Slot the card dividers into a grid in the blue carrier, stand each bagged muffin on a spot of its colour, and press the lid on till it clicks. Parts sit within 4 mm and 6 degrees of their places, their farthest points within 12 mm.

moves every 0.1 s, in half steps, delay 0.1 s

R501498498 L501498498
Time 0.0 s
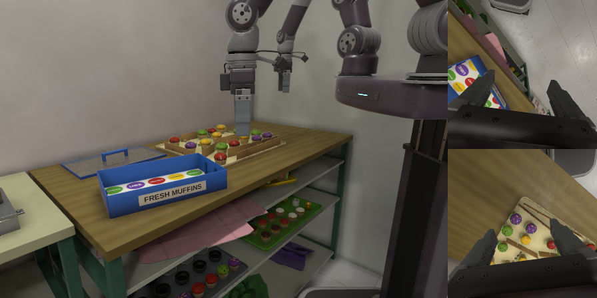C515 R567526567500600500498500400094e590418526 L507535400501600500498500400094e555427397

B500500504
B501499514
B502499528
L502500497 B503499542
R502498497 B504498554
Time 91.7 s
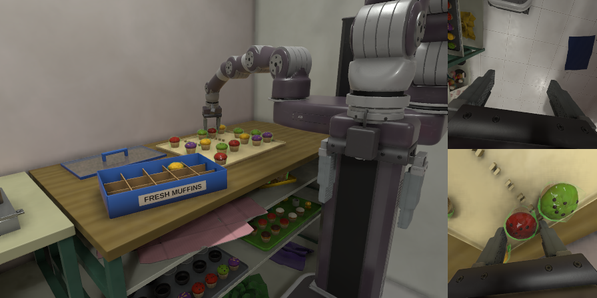C515 R482580611495598520403500475059e514499542 L545551336500600500572500430094e579442367

hold
hold
hold
R502498497
hold
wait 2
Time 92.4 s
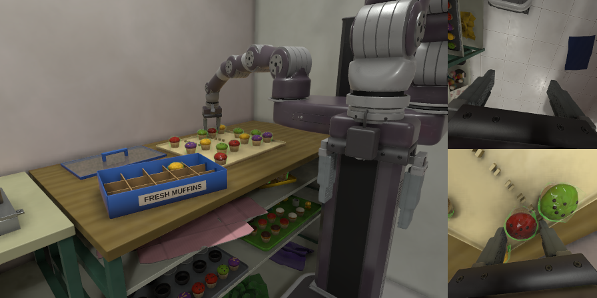C515 R482580611495598520403500475059e514499542 L545551335500600500572500430094e579442367

R501496498500500500497
hold
R503498499500500500497
hold
R501498498500500500497
hold
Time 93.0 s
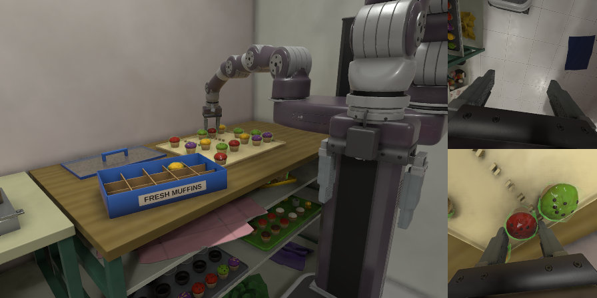C515 R482580611495598520403500475053e514499542 L545551335500600500572500430094e579442367

hold
R504498498500500500497
hold
hold
R501498498
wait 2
R501476498
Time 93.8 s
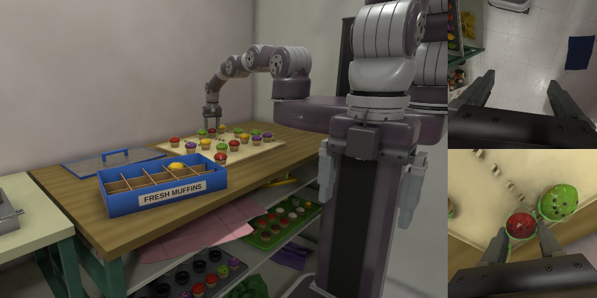C515 R482580611495598520403500475052e514499542 L545551335500600500572500430094e579442367

R501452498
R500428500
R501420491
R493428461500496500500
R485446421500490500500
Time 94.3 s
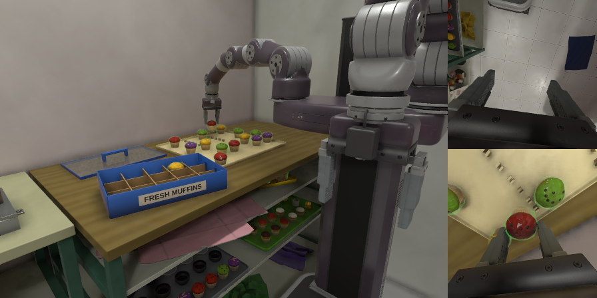C515 R482567611495598520403500475052e515488541 L545551336500600500572500430094e579442367

R479470389500486500500
R475486372500484500500
R472496366497484501500
R472500361497484501500
R473500364498484499500
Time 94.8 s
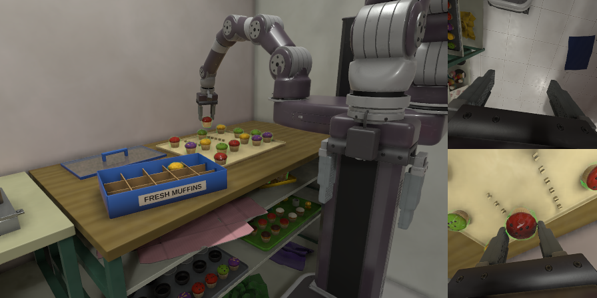C515 R476560583492598520407500463052e512462526 L545551335500600500572500430094e579442367

R473498364498484499500
R473498364498484499500
R474498362497484501500
R473498364497484501500
R473498364498482499500
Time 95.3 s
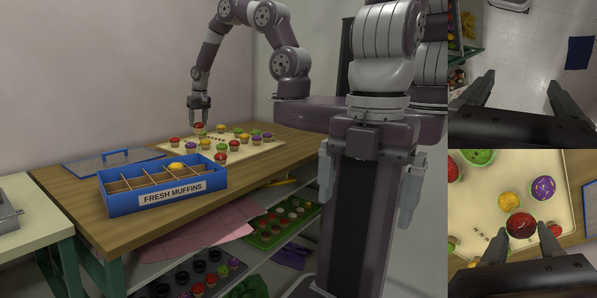C515 R468560548489598519413500450052e508451508 L545551335500600500572500430094e579442367

R474500362497482498500
R474500362495484497500
R474498362497484498500
R474498362498484499500
R474498362498484499500
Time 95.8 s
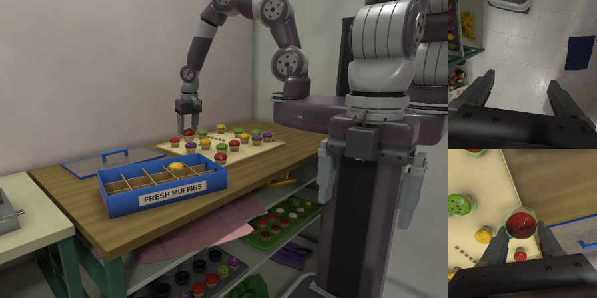C515 R460560513489598517421501438052e504447489 L545551335500600500572500430094e579442367

R474498367497484501500
R475500365498482503500
R471500363498482503500
R473498364498482503500
R473500364497482501500
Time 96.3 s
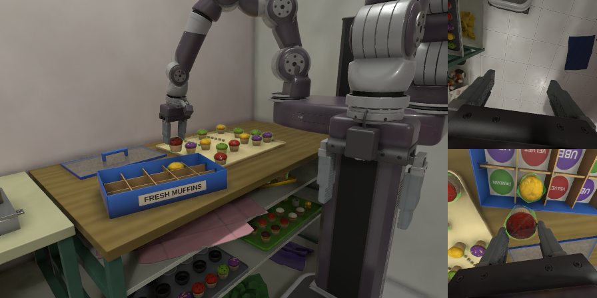C515 R453560477485598515431501427052e501448470 L545551335500600500572500430094e579442368

R475500365497484501500
R473500364497484501500
R475500372497484501500
R476500382497486501500
R482504400499488502500
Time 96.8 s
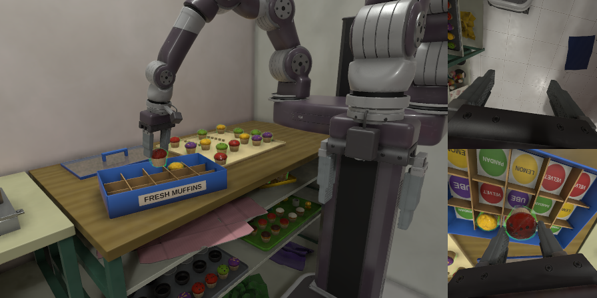C515 R445560443483598513443501418052e498453451 L545551335500600500572500430094e579441368

R485510418499490502500
R490514440497492501500
R493514461498494499500
R496510479
hold
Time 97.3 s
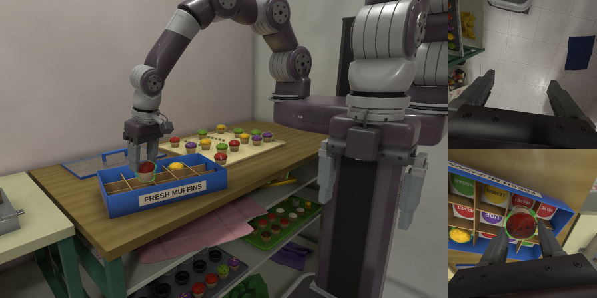C515 R441563423482598511449501414052e496460441 L545551335500600501572500430094e579441368

hold
hold
R502496501499500502500
hold
R502506501
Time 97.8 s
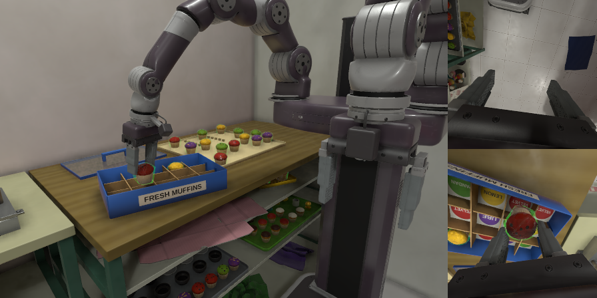C515 R441564422482598511450500414052e495461441 L545551335500600501572500430094e579441368

R502520501
R502532501
R502540501
R503540502
R503534502
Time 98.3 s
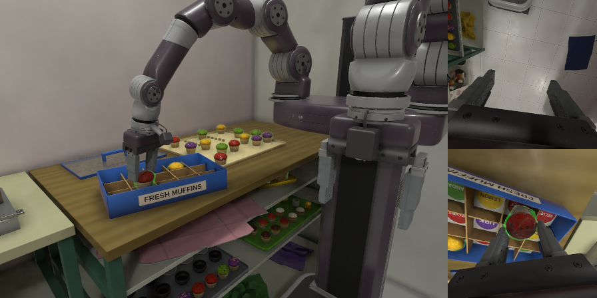C515 R441570422482598511450500414052e494465440 L545551335500600501572500430094e579441368

R503526502
R502520501
R502512501
hold
hold
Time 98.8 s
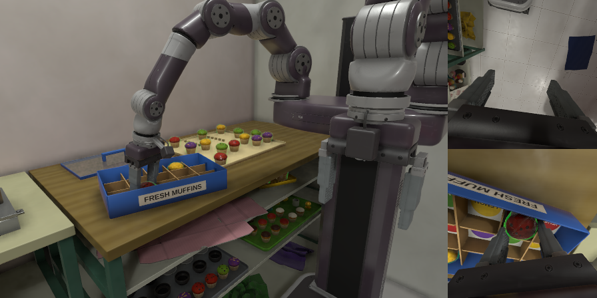C515 R441578422482598511450500414052e492470439 L545551335500600501572500430094e579441368

hold
hold
hold
R501500503
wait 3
R503500502500500500504
hold
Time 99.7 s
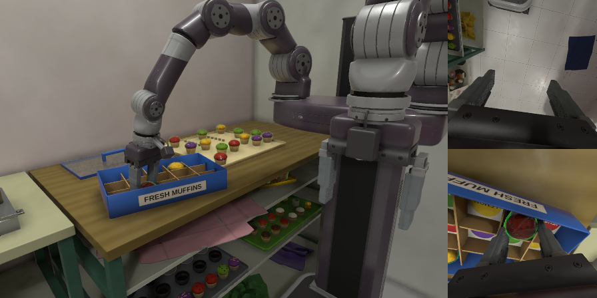C515 R441578423482598511450500414052e492470439 L545551335500600501572500430094e579441368

hold
hold
hold
hold
R502478501
R502456504
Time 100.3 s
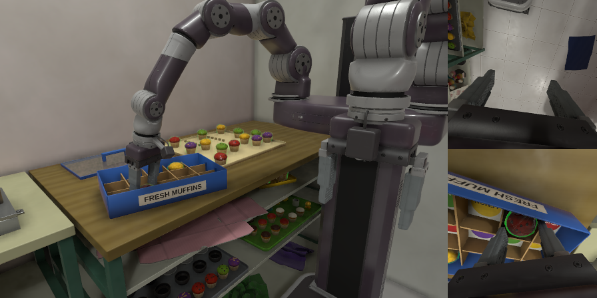C515 R441578423482598511450500414055e492470439 L545551335500600501572500430094e579441368

R506438513
R518438532
R535454566498500499500
R551478597499500497500
R560494614
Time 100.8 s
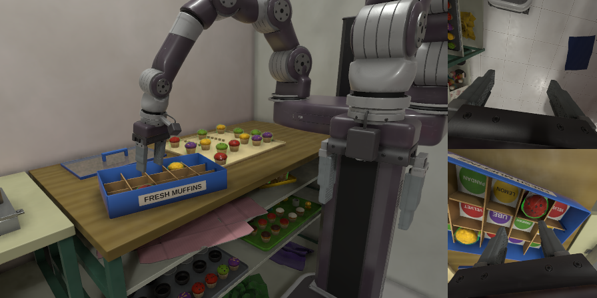C515 R446565432482598510450499413056e497458445 L545551335500600501572500430094e579441368

R565498620500502496500
R570500623501502487500
R570502623503502480500
R569502622501502479500
R569502622498502480500
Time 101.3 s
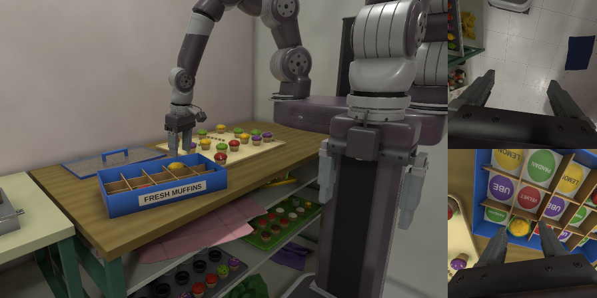C515 R463565464492599510449504414056e502449462 L545551335500600501572500430094e579442368

R569502622495502485500
R569500622494500491500
R566500618492500498500
R567500621491500499500
R565502620493500500500
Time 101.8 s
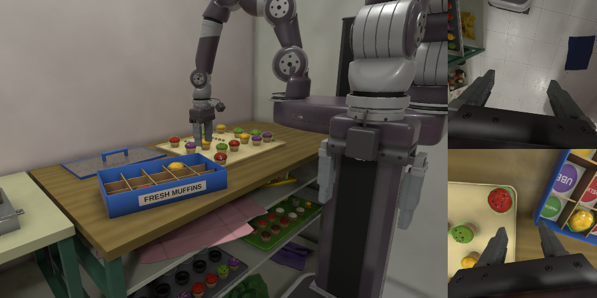C515 R481566495500600502449502414056e505445483 L545551335500600501572500430094e579442367

R564502621496500502500
R564502621498500503500
R564500621497500505500
R566502622500500504500
R567502625503500507500
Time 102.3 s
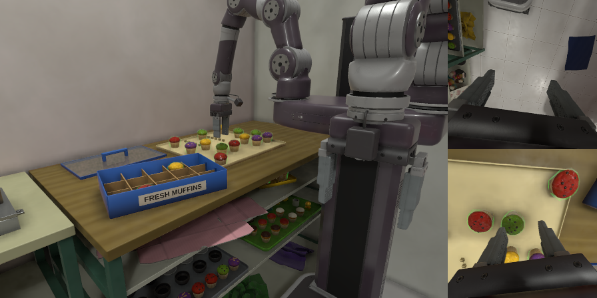C515 R497567526496600496450495414056e516446506 L545551335500600501572500430094e579442367

R564502626509500508500
R564502626515500507500
R560502616514502504500
R558502608511502502500
R550502594
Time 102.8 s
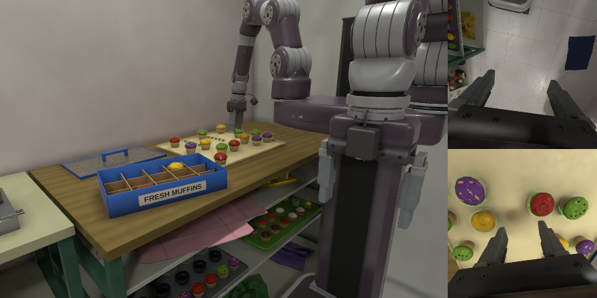C515 R513567557490599503449498414056e530451521 L545551335500600501572500430094e579442367

R541502574
R531500556
R523500540
R513498522
R506498506
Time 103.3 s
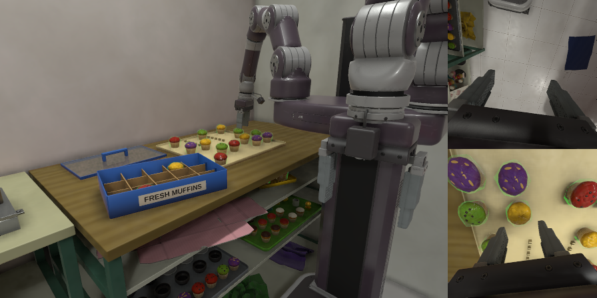C515 R521568573490599505449499414056e536456529 L545551336500600501572500430094e579442367

hold
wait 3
R501498498
R500498496
hold
R501498498
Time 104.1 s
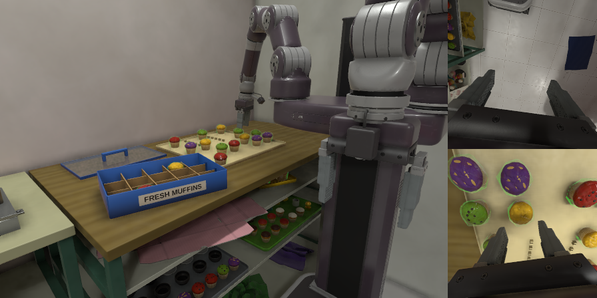C515 R521568574491599505449500414056e537456530 L545551336500600500572500430094e579442367

hold
R503500499500500500504
R503512499
R501526498
R501540498
R501546498
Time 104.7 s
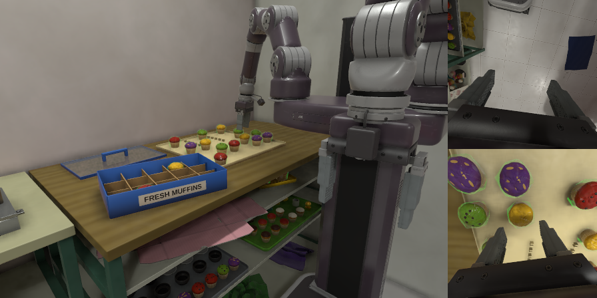C515 R521571574491599505449500414060e536458531 L545551335500600501572500430094e579442367

R503542499
R503530499
R502516497
hold
hold
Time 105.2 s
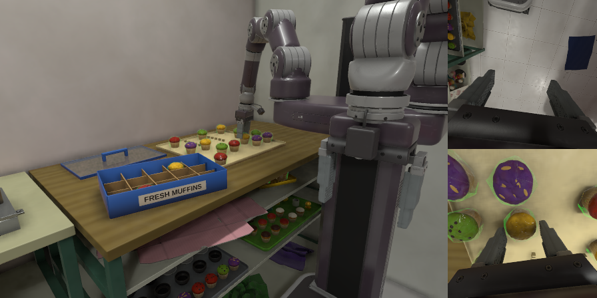C515 R521580574491599505449499414060e536465534 L545551336500600500572500430094e579442367

hold
R502498501500500500497
hold
hold
R501498498500500500497
hold
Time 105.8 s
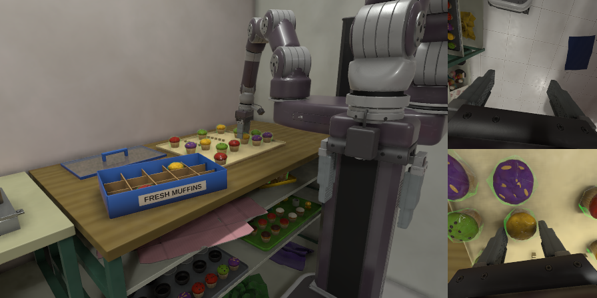C515 R521580574491599505449500414057e535465534 L545551336500600500572500430094e579442367

R501498498500500500497
hold
R501496498500500500497
hold
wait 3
R503484499
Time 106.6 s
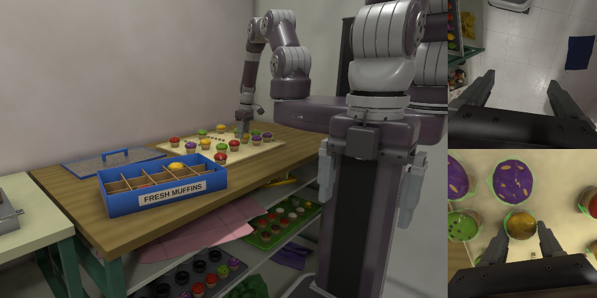C515 R521580574491599505449500414052e535465534 L545551336500600500572500430094e579442367

R501466498
R501452498
R501444498
R502442501
R501448498
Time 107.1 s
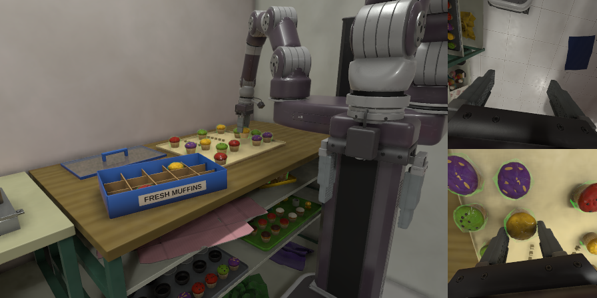C515 R521571574491599505449500414052e536459531 L545551335500600500572500430094e579442367

R501458498
R501470498
R502482501
hold
hold
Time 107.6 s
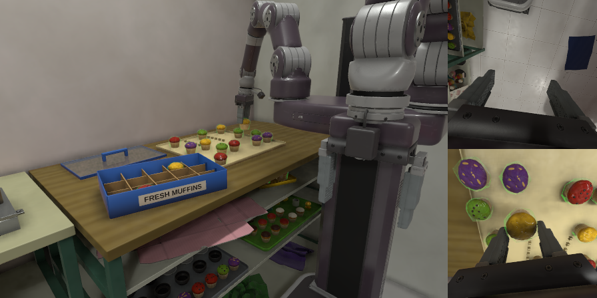C515 R521562574491599505449500414052e537452527 L545551336500600500572500430094e579442367

R501498498
B499500500
B491500500
B476499499
B460498499
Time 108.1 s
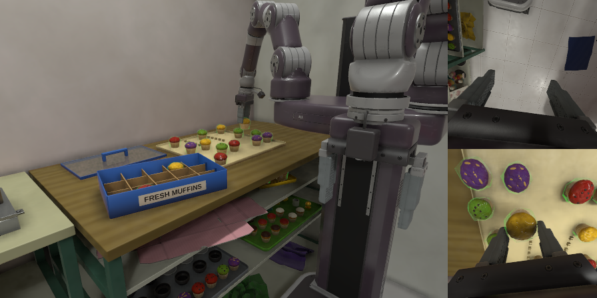C515 R522562575491599505449500414052e538452528 L546551336501600501572500430094e580442368

B450498499
B447499499
B453499499
B465499499
B482499500
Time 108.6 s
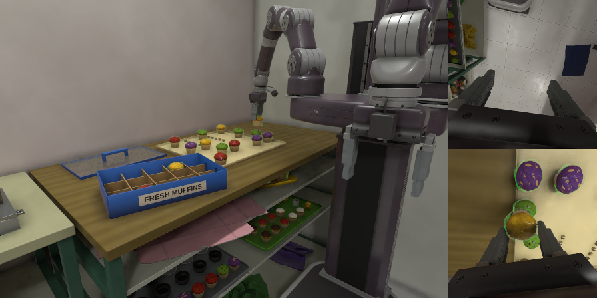C515 R541562595490599504449499414052e555452546 L564550357500600500571500430094e596442386

hold
hold
hold
hold
hold
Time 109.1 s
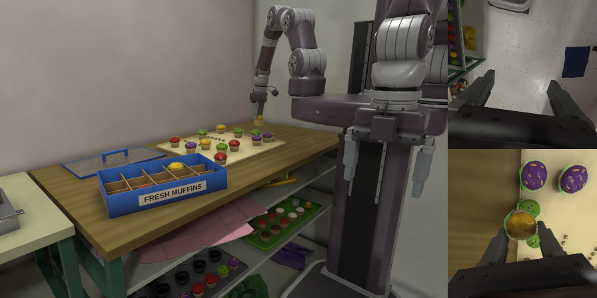C515 R541562595491599505449500414052e557452549 L564551357500600501571500430094e598442389

hold
hold
hold
R493494477
R485490456500498500500
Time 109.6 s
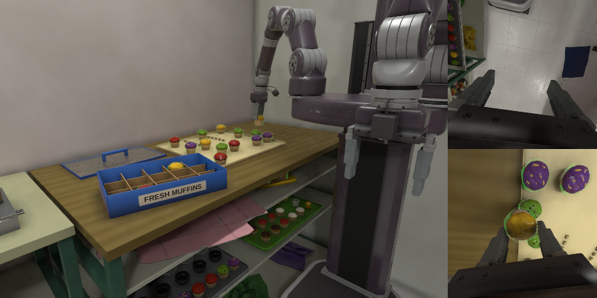C515 R542562596491599505449500414052e557453550 L564551358500600500571500430094e598442390

R477488434500496500500
R469492416500496500500
R461494394498494499500
R456496380494494499500
R454498369489492495500
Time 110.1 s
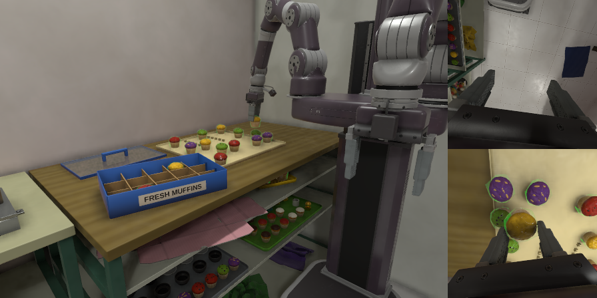C515 R533560574492600504452500412052e553446540 L564551358500600500571500430094e598442390

R453498366486492492500
R451496365489492491500
R452496368496492495500
R453498366500492496500
R454498369500494496500
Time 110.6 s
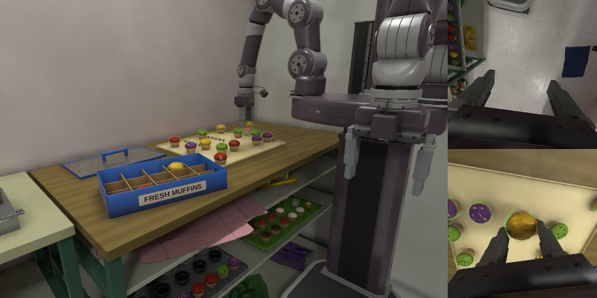C515 R520560540498600498458498409052e542440523 L564551358500600500571500430094e598442390

R450496367502494497500
R449496368503494499500
R451498369503492499500
R451498369502492501500
R450498367502494504500
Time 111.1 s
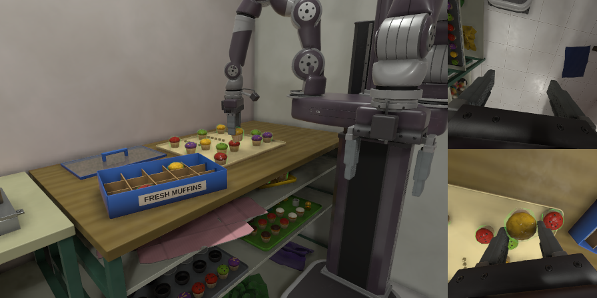C515 R507560505501600503464504407052e532439502 L564551358500600500571500430094e598442390

R449498368502494504500
R449498368500492507500
R448498367495492511500
R450498371494494513500
R452500379493494512500
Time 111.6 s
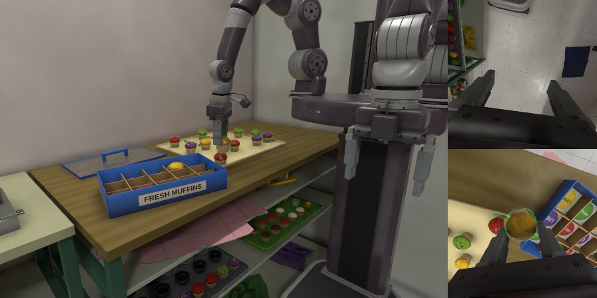C515 R493560471495600505469504405052e528442480 L564551357500600500571500430094e599441390

R461504399495494509500
R468508417495494504500
R476512439
R485514460
R494510480
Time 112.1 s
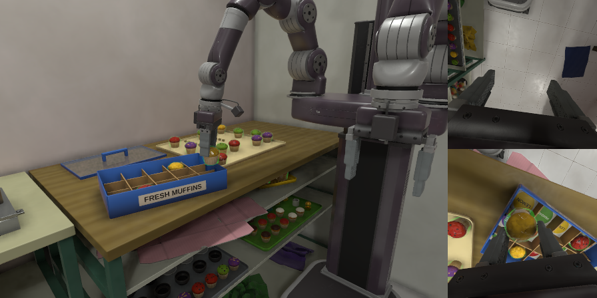C515 R484563449490599503473500404052e525448467 L564551357500600501571500430094e599441390

hold
hold
hold
R500498500
R500500500
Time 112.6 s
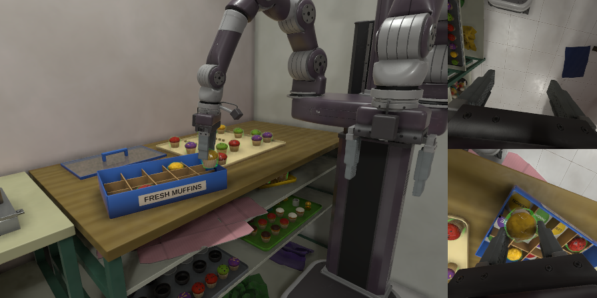C515 R483564447490599502473499404052e524450466 L564551358500600501571500430094e599441390

R504512500
R508528502502498501500
R508540502
R506544501
R504538500
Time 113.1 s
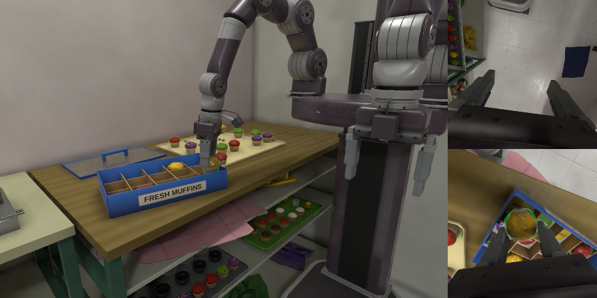C515 R484570447490599503474500404052e522454464 L564551357500600501571500430094e599441390

R503534502
R503526502
R502518501
R502508501
hold
